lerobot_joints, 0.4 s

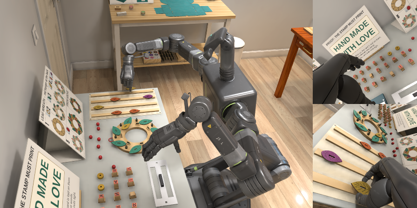R joints 92 75 -80 93 122 -76 -66, 459 -354 865, 0 1 -100, 18 98 1, 15, tips 15 25 125, 15 66 126, 7 43 70, -10 41 62, -21 40 56. L joints 119 76 -62 109 89 -101 32, 425 383 1109, 2 0 -100, -100 0 -2, 96, tips 15 12 123, 21 -106 124, 4 -106 125, -13 -107 122, -28 -104 102. Torso joints 183. Base. Camera 597 1098 1898, -16 -77 -62, -98 17 3
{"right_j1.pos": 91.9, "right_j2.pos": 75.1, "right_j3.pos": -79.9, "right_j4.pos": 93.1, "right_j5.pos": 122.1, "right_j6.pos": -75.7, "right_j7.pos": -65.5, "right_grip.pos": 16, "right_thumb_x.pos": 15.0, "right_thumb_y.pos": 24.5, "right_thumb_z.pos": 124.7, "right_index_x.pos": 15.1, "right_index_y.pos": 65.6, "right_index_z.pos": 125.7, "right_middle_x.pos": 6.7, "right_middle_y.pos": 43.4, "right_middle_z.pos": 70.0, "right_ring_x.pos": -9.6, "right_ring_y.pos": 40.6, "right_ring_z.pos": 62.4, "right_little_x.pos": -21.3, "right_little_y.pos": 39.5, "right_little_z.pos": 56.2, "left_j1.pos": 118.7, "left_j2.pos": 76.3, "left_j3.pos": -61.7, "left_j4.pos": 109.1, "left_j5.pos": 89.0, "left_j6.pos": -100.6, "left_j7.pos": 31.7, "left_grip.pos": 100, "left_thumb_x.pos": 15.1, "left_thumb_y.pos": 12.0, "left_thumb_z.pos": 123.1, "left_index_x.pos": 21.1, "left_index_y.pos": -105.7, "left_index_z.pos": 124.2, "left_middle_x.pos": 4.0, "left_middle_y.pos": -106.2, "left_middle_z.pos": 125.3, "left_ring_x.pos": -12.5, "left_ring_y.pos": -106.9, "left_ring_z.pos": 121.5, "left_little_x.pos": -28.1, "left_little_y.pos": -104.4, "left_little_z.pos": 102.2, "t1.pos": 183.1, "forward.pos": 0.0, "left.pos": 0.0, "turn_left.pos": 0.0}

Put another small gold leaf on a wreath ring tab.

{"right_j1.pos": 95.9, "right_j2.pos": 76.3, "right_j3.pos": -80.4, "right_j4.pos": 113.3, "right_j5.pos": 105.0, "right_j6.pos": -62.2, "right_j7.pos": -22.6, "right_grip.pos": 0, "right_thumb_x.pos": 15.0, "right_thumb_y.pos": 28.0, "right_thumb_z.pos": 124.6, "right_index_x.pos": 15.4, "right_index_y.pos": 62.2, "right_index_z.pos": 125.1, "right_middle_x.pos": 6.6, "right_middle_y.pos": 43.3, "right_middle_z.pos": 69.4, "right_ring_x.pos": -9.6, "right_ring_y.pos": 41.1, "right_ring_z.pos": 62.0, "right_little_x.pos": -21.1, "right_little_y.pos": 39.5, "right_little_z.pos": 56.6, "left_j1.pos": 118.7, "left_j2.pos": 76.3, "left_j3.pos": -61.7, "left_j4.pos": 109.1, "left_j5.pos": 89.0, "left_j6.pos": -100.6, "left_j7.pos": 31.7, "left_grip.pos": 100, "left_thumb_x.pos": 15.1, "left_thumb_y.pos": 12.0, "left_thumb_z.pos": 123.1, "left_index_x.pos": 21.1, "left_index_y.pos": -105.7, "left_index_z.pos": 124.2, "left_middle_x.pos": 4.0, "left_middle_y.pos": -106.2, "left_middle_z.pos": 125.3, "left_ring_x.pos": -12.5, "left_ring_y.pos": -106.9, "left_ring_z.pos": 121.5, "left_little_x.pos": -28.1, "left_little_y.pos": -104.4, "left_little_z.pos": 102.2, "t1.pos": 183.0, "forward.pos": 0.0, "left.pos": -0.2, "turn_left.pos": 0.0}
